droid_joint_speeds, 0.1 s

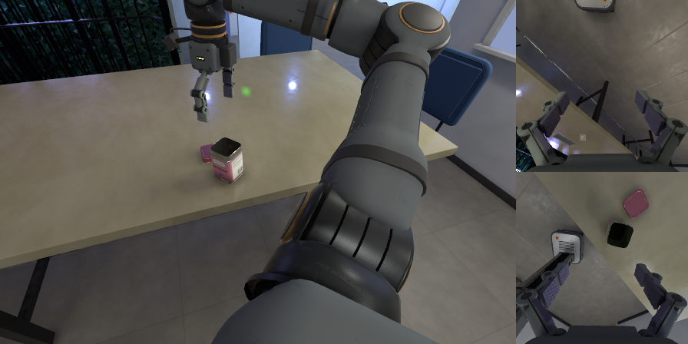R joints 13 109 101 112 -99 4, 398 -465 272, 1 1 -100, 11 -99 -1, 106. L joints 8 124 116 132 -69 25, 429 323 262, 17 -20 -96, -9 97 -21, 106. Torso joints 813. Camera 91 -74 551, 33 -63 -70, -89 -46 0

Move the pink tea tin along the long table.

[0.03, -0.14, -0.07, -0.09, -0.03, -0.56, 0.00, 0.18, -1.26, 0.16, -0.58, 0.10, 0.71, 0.00, -0.001]
